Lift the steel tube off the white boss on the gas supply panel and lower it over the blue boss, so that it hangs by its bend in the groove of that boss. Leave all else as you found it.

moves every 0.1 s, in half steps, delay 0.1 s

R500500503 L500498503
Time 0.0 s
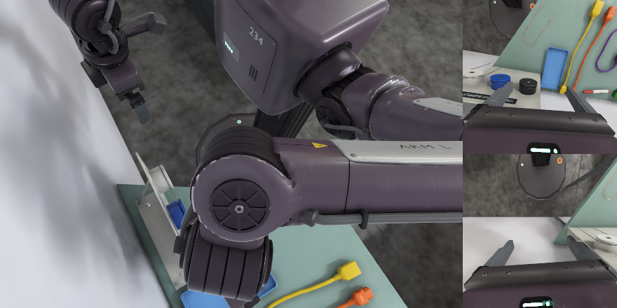C569 R458627326500600500557500418110e458538403 L504622250500600500557500418110e578549265

B496500500
B485500500
B471500500
R510494510 B458500500
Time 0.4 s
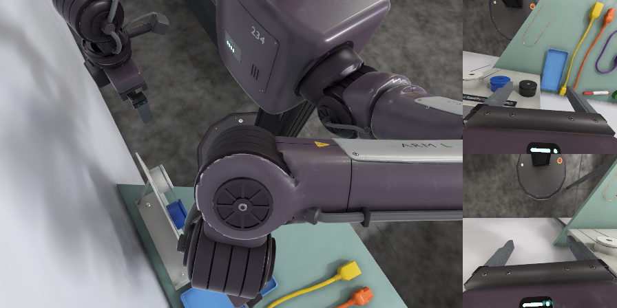C569 R462628328501600501557500418110e463538407 L508622253501600500557500418110e584549269

B448500500
B443500501
B441500501
B444500500
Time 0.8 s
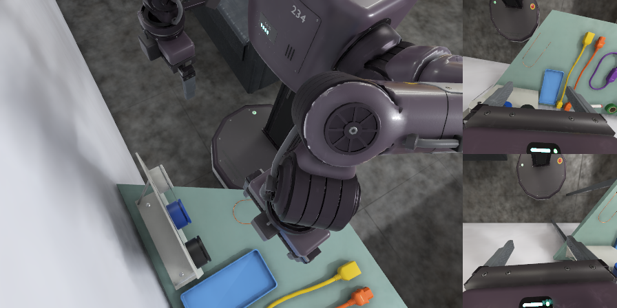C569 R482627342500600500557500418110e478538418 L528621266500600500557500418110e599549279

B450500500
B459500500
B471500500
B486500500
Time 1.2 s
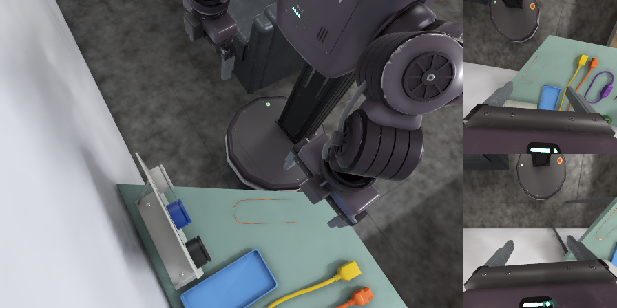C569 R500627354500600500557500418110e499538431 L546621279500600500557500418110e618549293

hold
hold
hold
hold
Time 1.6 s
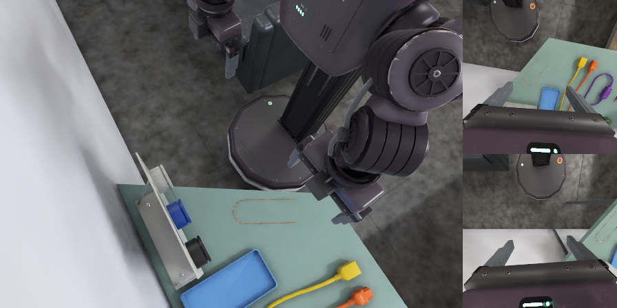C569 R499628353500600500557500418110e499538431 L544622278500600500557500418110e619549293

hold
hold
hold
hold
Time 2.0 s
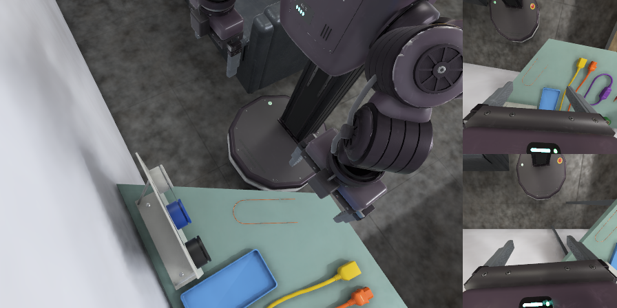C569 R500627354500600500557500418110e499538432 L546621279500600500557500418110e620549294

hold
L498500503499500502500
L484506511495500506500e497498500
L465514516493502512500e495502496
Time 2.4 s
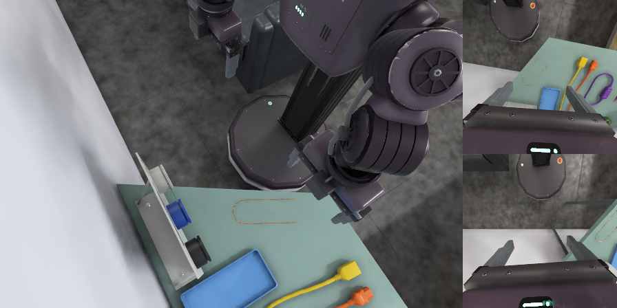C569 R500627354500600500557500418110e499538432 L545622279499600499558500418110e620549293

L443524520487502520500
L424530521484502525466
L419532522481504528500
L418530523481504528500e472516474
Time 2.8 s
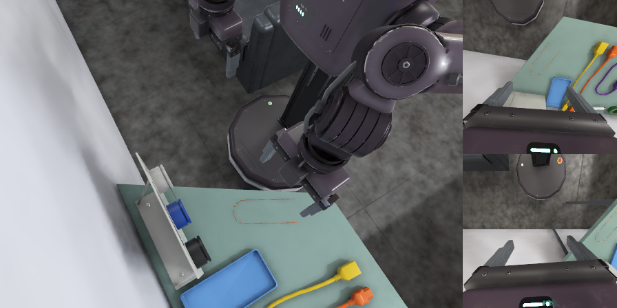C569 R500627354500600500557500418110e499538432 L529629283481597487556500417110e617551290

L420528523483502530500e466522469
L423526520482502531500e461524468
L426524519482504531500e456522472
L427524518483504530500e449522474
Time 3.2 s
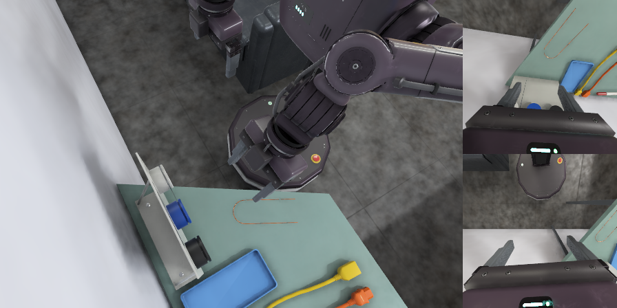C569 R500627354500600500557500418110e499538432 L511635287460588475554501416076e608555284

L428522516483504530500e444528475
L428520516483504530500e442536474
L430518513480504530500e439542474
L434516511481502528500e439536482
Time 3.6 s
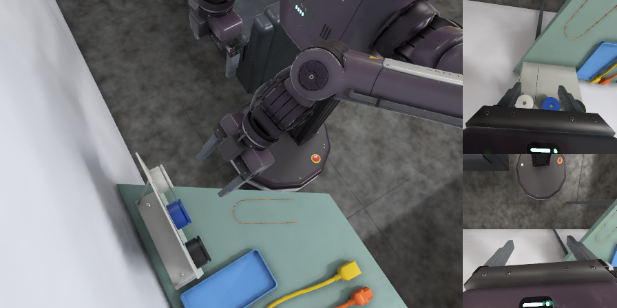C569 R500627354500600500557500418110e499538432 L497640290444576467552501414076e599560280

L444512508484502525500e448534486
L455510506486502522500e458534486
L466506505490502517500e470526490
L478504503492502511500
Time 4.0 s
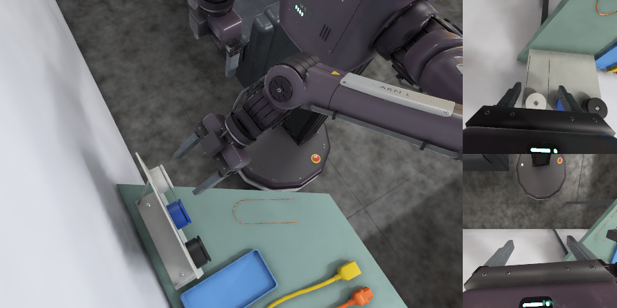C569 R500627354500600500557500418110e499538432 L485643291431560460550500413076e587568277

L490502503
L498498503
hold
hold
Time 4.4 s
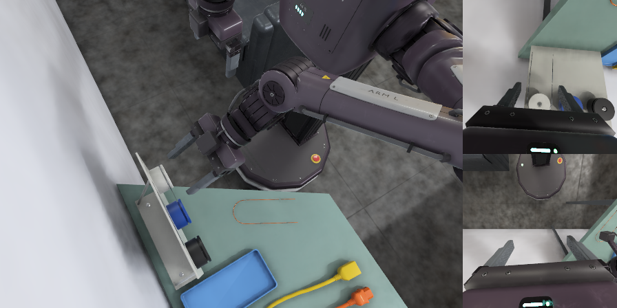C569 R500627354500600500557500418110e499538432 L483643291429558459550500413076e585569277

hold
hold
hold
L502498504
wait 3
L491502496
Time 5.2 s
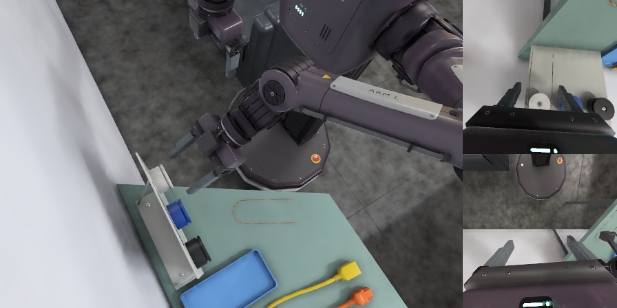C569 R500627354500600500557500418110e499538432 L483643292429558459550500413076e585569277

L481508488500500503500
L478512486
L478512486
L481508488
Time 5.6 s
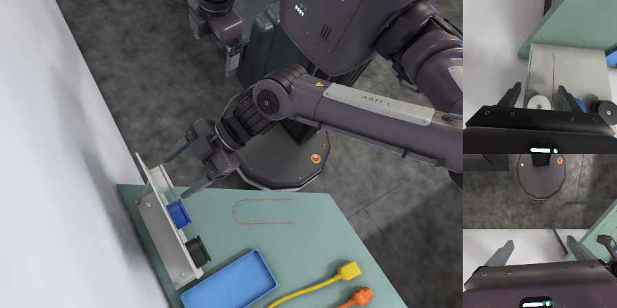C569 R500627354500600500557500418110e499538432 L479645289428557459550500413076e583570276

L486506492
L491504496
L496502499
hold
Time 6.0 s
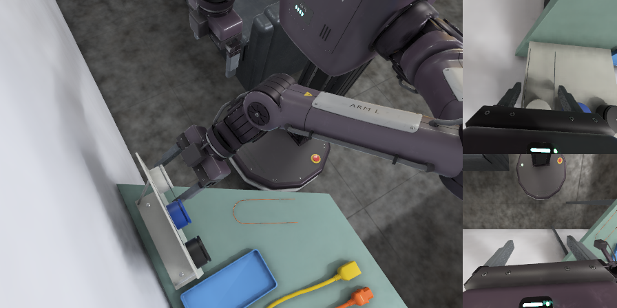C569 R500627354500600500557500418110e499538432 L476647287428557459550500413076e582571276

L500498500
L502496501500500500481
L502498501
hold
hold
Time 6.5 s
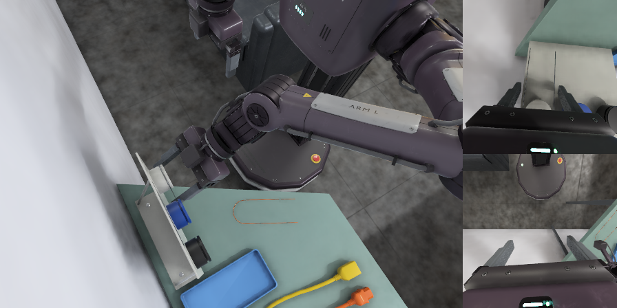C569 R500627354500600500557500418110e499538432 L476647286428557460550501413076e582571276

hold
hold
L500498503500500500497
hold
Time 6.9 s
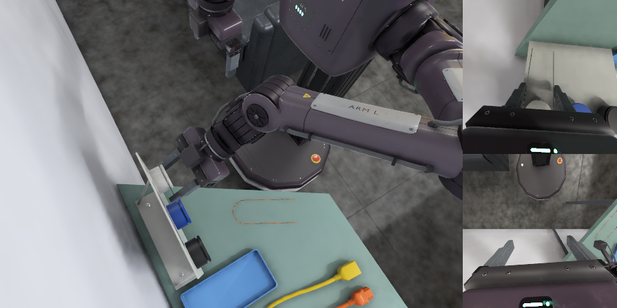C569 R500627354500600500557500418110e499538432 L476647286428557460550501413057e582571276

hold
L502494501
L502492501
L502488504
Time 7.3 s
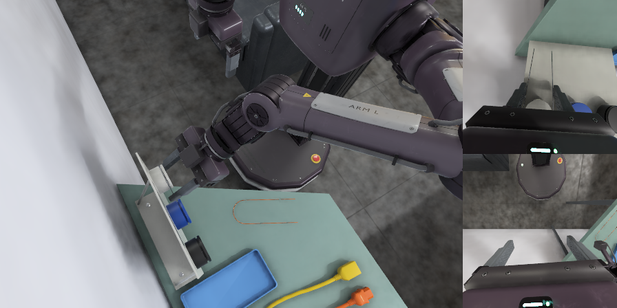C569 R500627354500600500557500418110e499538432 L476646286428557460550501413055e582571276

L502488504500500500503
L500488503
L502490501
L502494501
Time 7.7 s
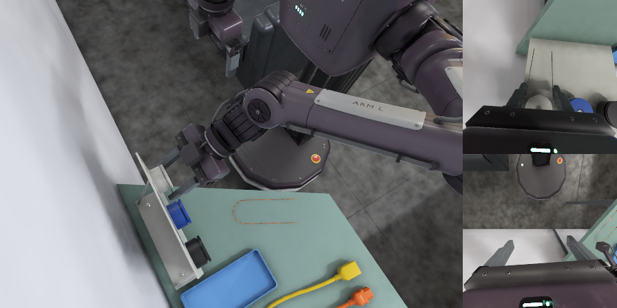C569 R500627354500600500557500418110e499538432 L476644286429557460550501413058e583570277

L500498503500500500497
hold
hold
L502498501500500500508
hold
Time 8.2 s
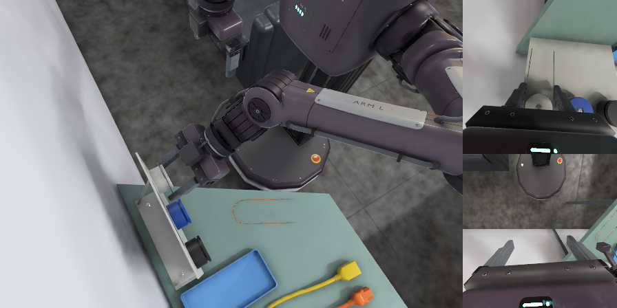C569 R500627354500600500557500418110e499538432 L476644286429557460549501413055e583570277

hold
hold
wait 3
L505498504
L508498506
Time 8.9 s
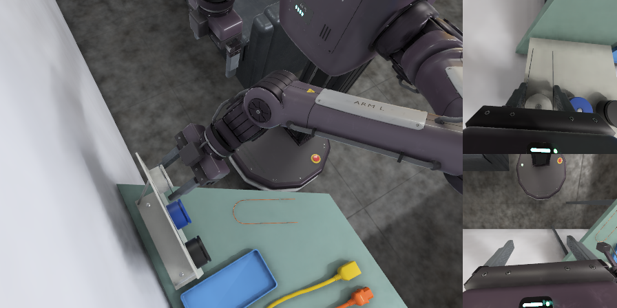C569 R500627354500600500557500418110e499538432 L476644286429557460549501413056e583570277

L511498508
L513500510
L517500510
L520498507
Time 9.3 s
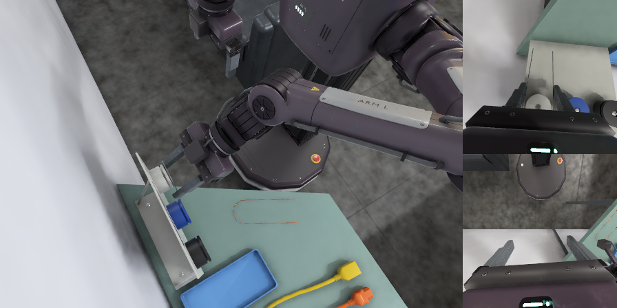C569 R500627354500600500557500418110e499538432 L479644288429557460550501413056e584570276

L522498497
L528498483
L530498473
L529498464
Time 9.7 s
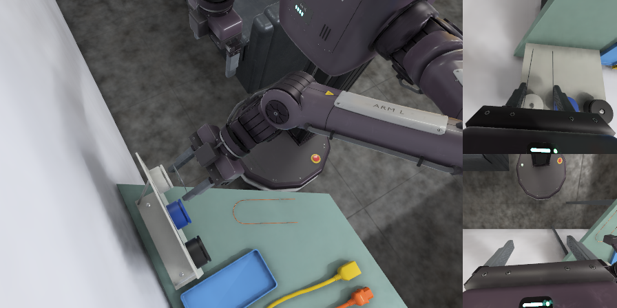C569 R500627354500600500557500418110e499538432 L483644285429557460549501413056e589571275

L526500462
L520500460
L513498462
L508498466
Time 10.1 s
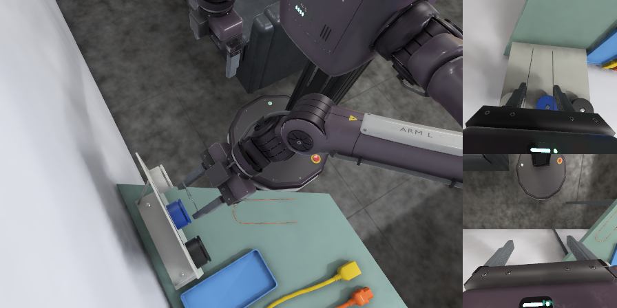C569 R500627354500600500557500418110e499538432 L489644275429557460549501413056e602575272

L500498477
L492498487
L486498492
L484500495
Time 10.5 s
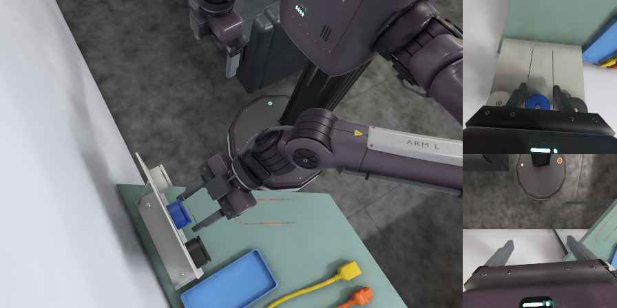C569 R500627354500600500557500418110e499538432 L487644271429557460549501413056e603576272

L488502496
L496504499
L499500502
hold
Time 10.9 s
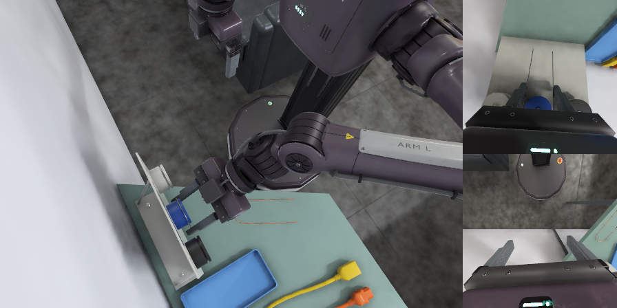C569 R500627354500600500557500418110e499538432 L485645270429557460550501413056e601576272

L500498503
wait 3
L500500503
L502502504
L502504504497498500500
L500506503
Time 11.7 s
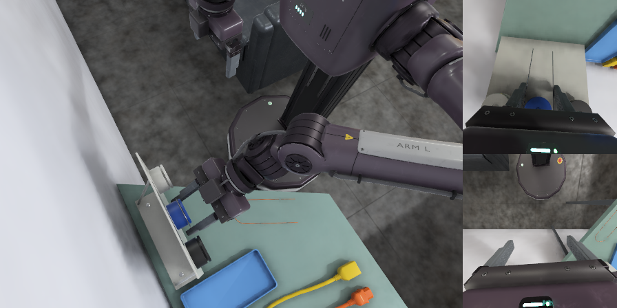C569 R500627354500600500557500418110e499538432 L485645270429557460550501413056e601576272

L500506503500500500500
hold
L500500503
hold
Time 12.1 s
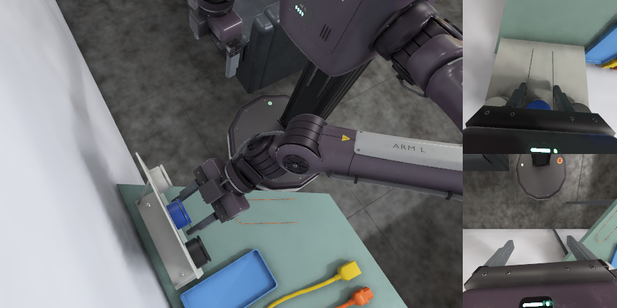C569 R500627354500600500557500418110e499538432 L485647270429557459550500413056e600576272

L500498503
hold
L502498501500500500520
hold
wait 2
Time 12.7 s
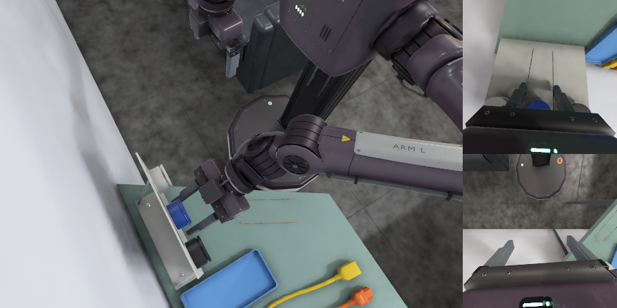C569 R500627354500600500557500418110e499538432 L485647270429557459550501413056e600576272

hold
hold
L502498504
L510492510
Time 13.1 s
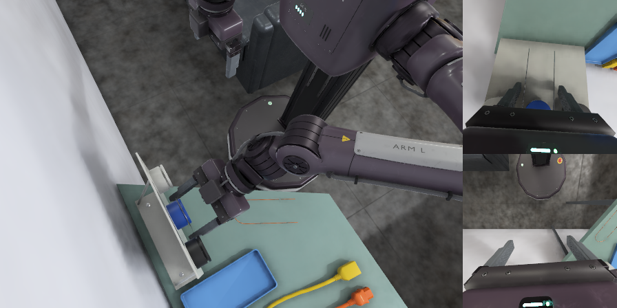C569 R500627354500600500557500418110e499538432 L485647270429557459550501413076e600576272

L521486516
L533480522
L545474526e537506500
L552470531e542508501
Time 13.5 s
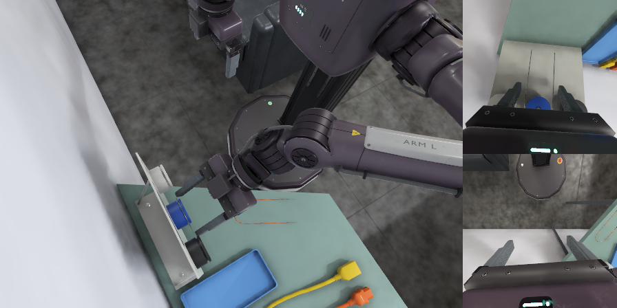C569 R500627354500600500557500418110e499538432 L491644273429557459550501413076e607577272

L550470530
L541474526
L527482520
L513490512
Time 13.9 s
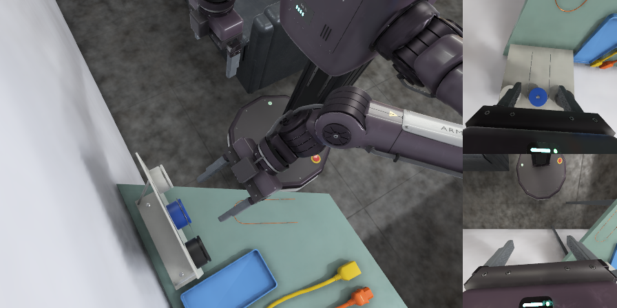C569 R500627354500600500557500418110e499538432 L501638279428557459550501413076e615577273

hold
hold
hold
hold
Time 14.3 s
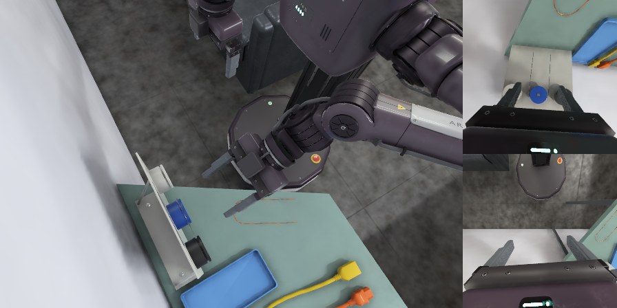C569 R500627354500600500557500418110e499538432 L502638279429557459550501413076e615577273

hold
hold
hold
hold
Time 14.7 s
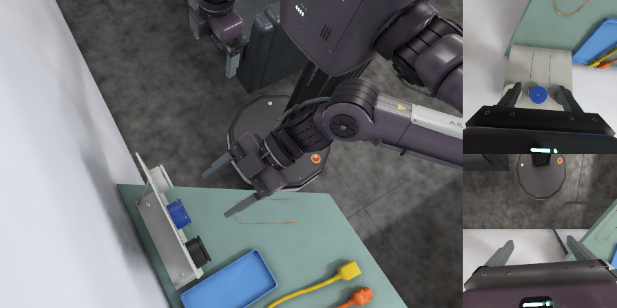C569 R500627354500600500557500418110e499538432 L502638279429557459550501413076e615577273

hold
hold
hold
hold
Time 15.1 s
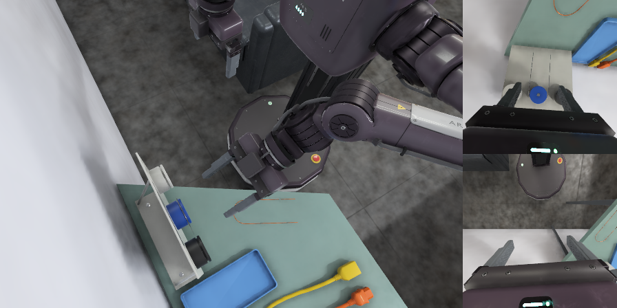C569 R500627354500600500557500418110e499538432 L502638279429557459550501413076e615577273

done
